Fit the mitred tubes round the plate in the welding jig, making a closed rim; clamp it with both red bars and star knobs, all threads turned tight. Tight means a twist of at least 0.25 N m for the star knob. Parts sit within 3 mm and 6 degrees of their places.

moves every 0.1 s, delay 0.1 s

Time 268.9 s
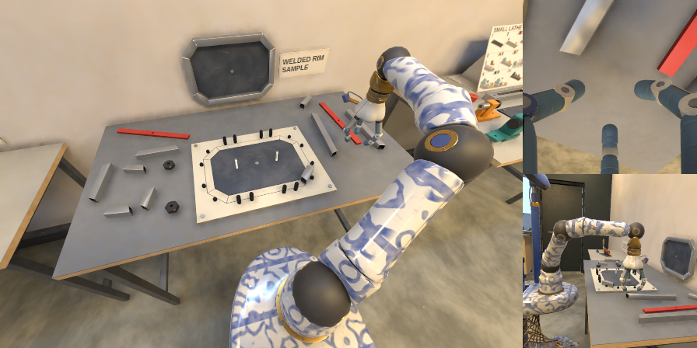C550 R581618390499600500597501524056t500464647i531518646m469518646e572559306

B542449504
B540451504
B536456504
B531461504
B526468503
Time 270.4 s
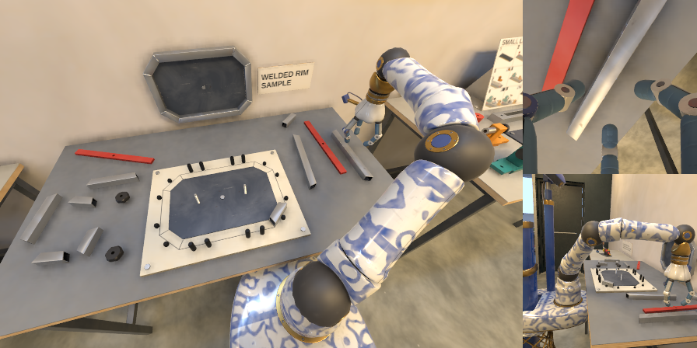C550 R581619390499600500597501524056t500464647i531518646m469518646e574559309

R502522498500499500500
R502519498
R500513499
R500506500
hold
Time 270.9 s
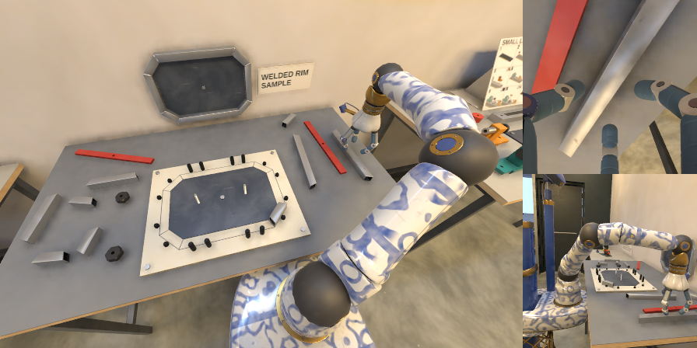C550 R581628390499600500597501525056t500464647i531518646m469518646e577561308

R500500500
hold
R500501500t500503500i498499500m502499500
R499507500t500509500i493496500m507496500
R498513500t500512500i490494500m510494500
R499517500500500499500t500513500i490494500m510494500
R500517500t500508500i490494500m510494500
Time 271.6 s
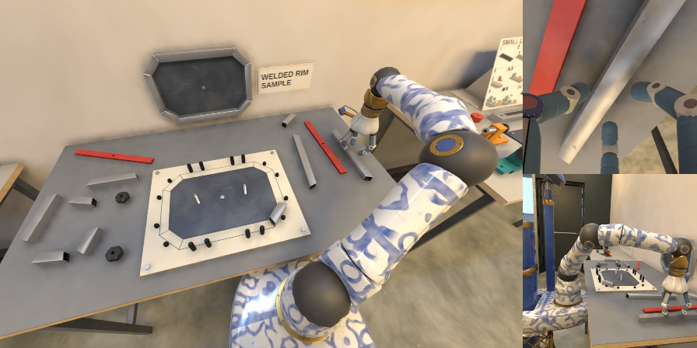C550 R581631390499600500597501525043t500472647i526515647m474515647e577562308

R500511500t500503498i496498498m504498498
Rt500507496i495495496m506495496
Rt500510495i494493495m507493495
Rm506493497
Ri495493498m504493498
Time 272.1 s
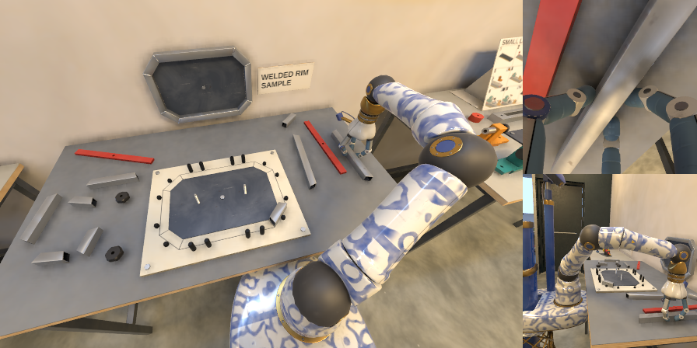C550 R581635390500600500597500525029t500476646i518512645m483512645e578563309

Rt500509497i496493498
hold
R499498500
R499493500m503492497
R499484500
R497469499500499500500i498493497
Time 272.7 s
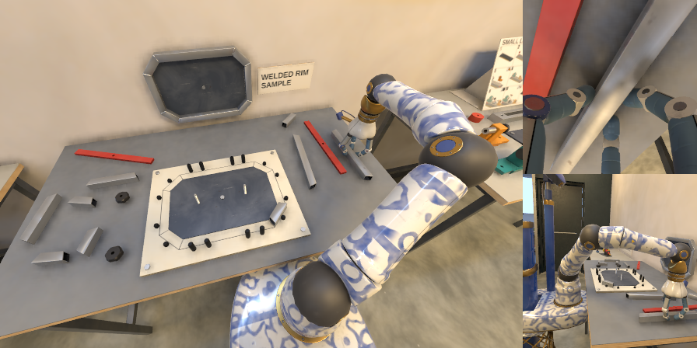C550 R581634390500600500597500525029t500475647i517512645m483511645e578562308

R491457498500497500500
R474454496500491500500i499493498m502493498
R458461494499485500500
R446472492499481500500
R441484491499479501500i494496497m506496497
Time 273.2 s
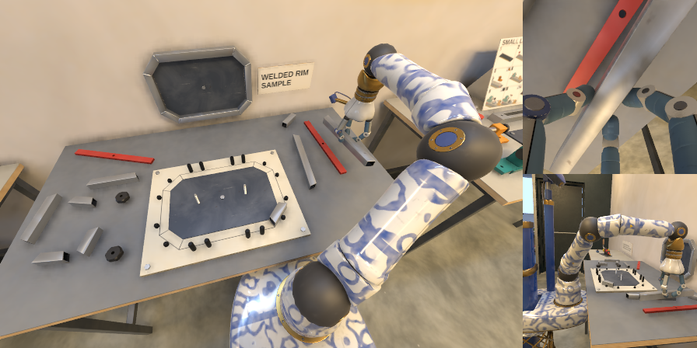C550 R571615388500600500593500537029t500475647i518511645m483511645e572555306

R439492490499478501500
R439496491499478500500
R439498491499479501500
R437499491499478501500i497494498m503494498
R439499490499478501500
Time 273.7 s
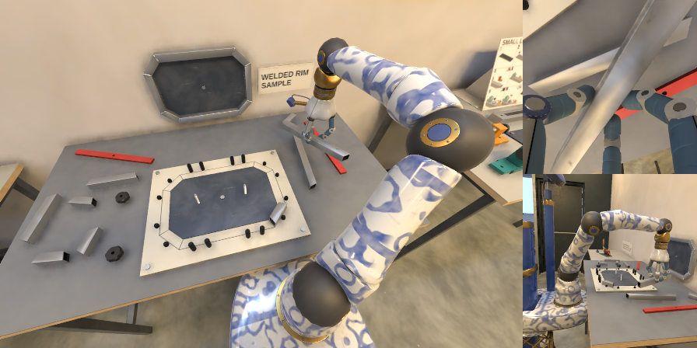C550 R536611382500600499569501573026t500475647i515512644m485512644e564550306

R439499490499478501500
R440499490500479501500
R439499491500479501500i498494498m502493498
R440498491499479501500
R439499491499478501500
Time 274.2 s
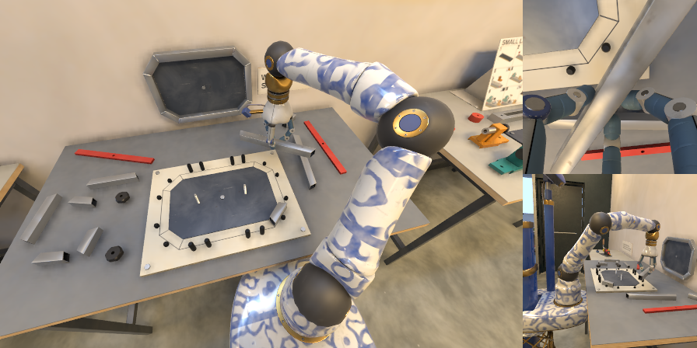C550 R503611377501600498535501594026t500475647i515512644m485512644e554549313

R439499490499478502500
R439500490499478502500i496495498m504495498
R440502491500478501500
R441505491500479501500
R447510491500482501500
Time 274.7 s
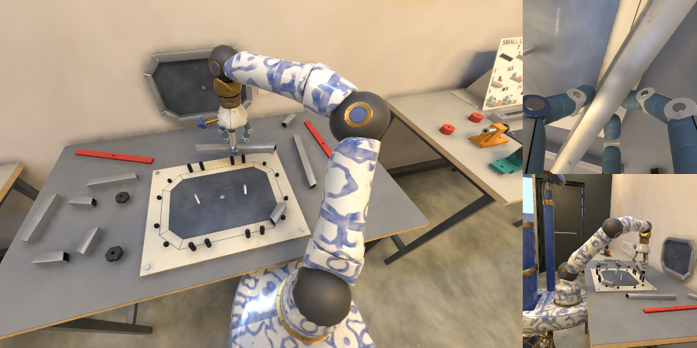C550 R471612372501600497495503600026t500475647i515512644m485512644e539553325

R456514493499485501500
R473515496500490501500
R489514498
R499508499500499501500
hold
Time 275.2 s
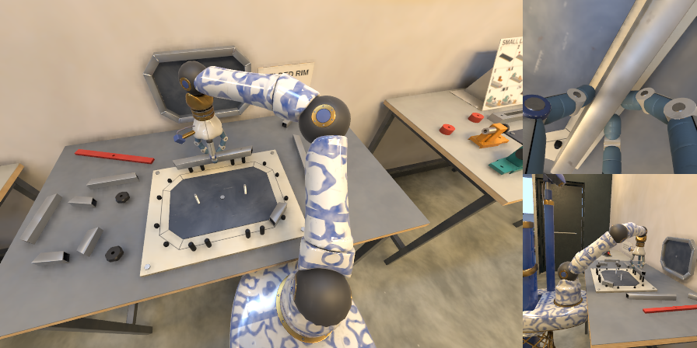C550 R455620369501600497476503597026t500475647i515512644m485512644e526559332

hold
hold
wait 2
R501499499
R502500498500500501500
R502502498500501501500
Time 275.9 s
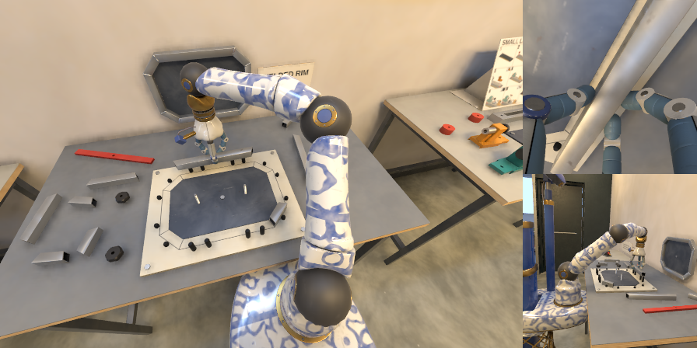C550 R455620369500600496476504597026t500475647i515512644m485512644e527560332

R502503499500501501500i497494498m503494497
R501503500
R501504499
R501504499
R501504500
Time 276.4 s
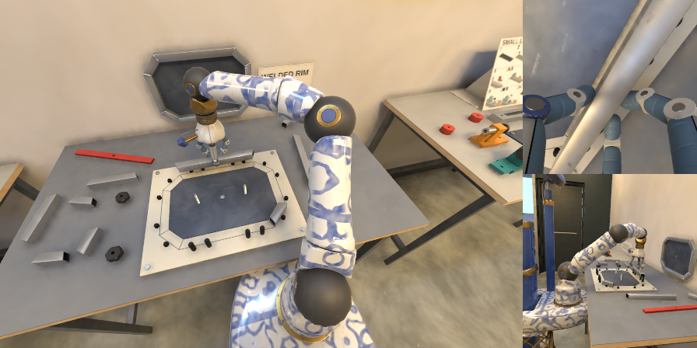C550 R456623369499600496477503597026t500475647i515512644m485512644e529560332

R500504500m502494498
R500504500
R500504500
R500504500
R500505500
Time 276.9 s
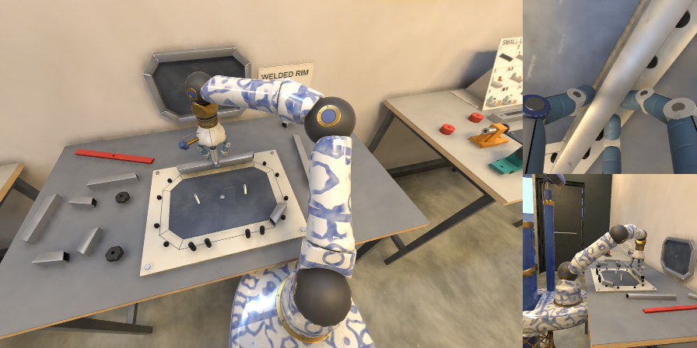C550 R456625369499600496477503597026t500475647i515511644m485512644e529560333

R500505500
R500504500
R500504500
R501504500
R501504500m501493499
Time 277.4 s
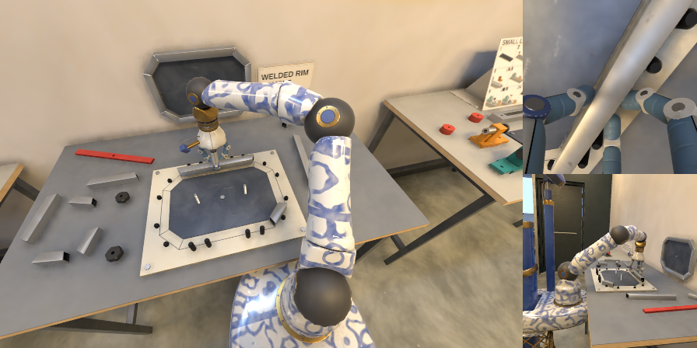C550 R456629369499600496477503597026t500475647i515511644m485512644e529561334

R500504500
R500504500
R500504499
R500504499
R500502500
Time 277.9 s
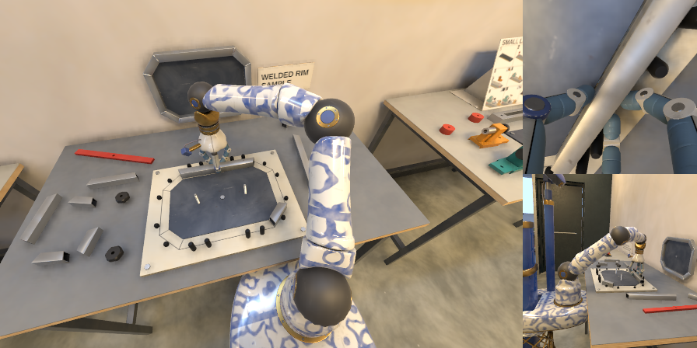C550 R456631368499600497477503597026t500475647i514511644m485511645e530562334

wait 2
R500500500t500508497i498496498m502495498
Rt500503499i499499499m500498499
R500499500t500499500i501500500m499500500
R500498500t500499500i501501500m499501500
R500494500t500498499i502501500m498501500
R501488500500499500500t500498499i503501500m497501500
R506478500500497500500t500495500i506503501m493503501
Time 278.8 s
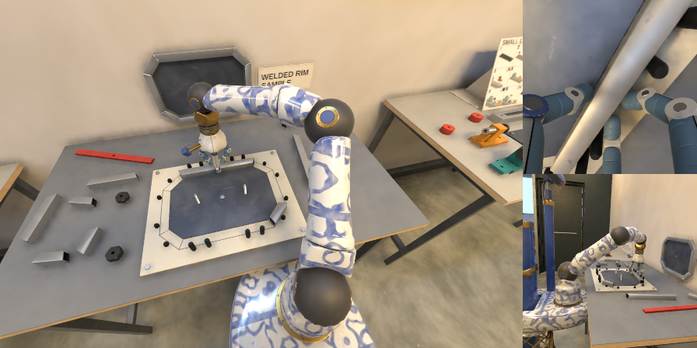C550 R456631369499600496477503597029t500472647i516512644m484512644e529562334

R514470501500493500500t500491500i512505502m488505502
R529474504501485500500t500493500i512505502m488505502
R543483507501477500500
R551490508500472500500i505502501
R553494508500471500500m498500500e542507494
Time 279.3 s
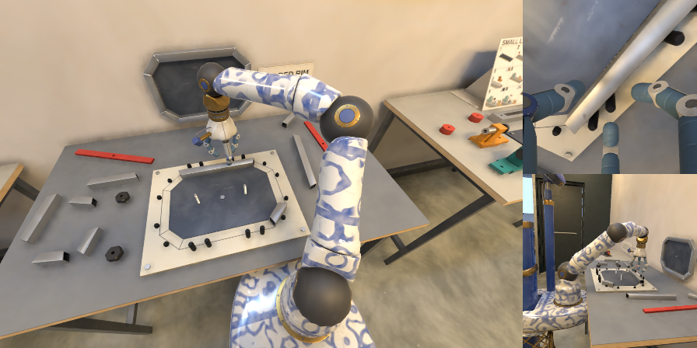C550 R467619370499600498457502590053t500464647i528517646m471518646e538558330

R553498508500472500500i502500500
R553499508500472500500m499500500
R553500508500471500500i501500500
R553501508500471499500
R553502508500471499500e533517492
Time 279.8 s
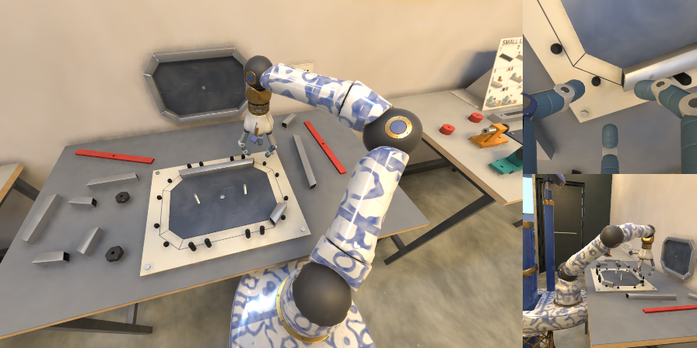C550 R493618374498600498420500560056t500464647i531518646m470518646e560563325

R552503507500471499500e532519492
R552505508500471500500e531520490
R551508508500472500500e528519490
R543514506500477499500e522515490
R533518505501482499500e515505488
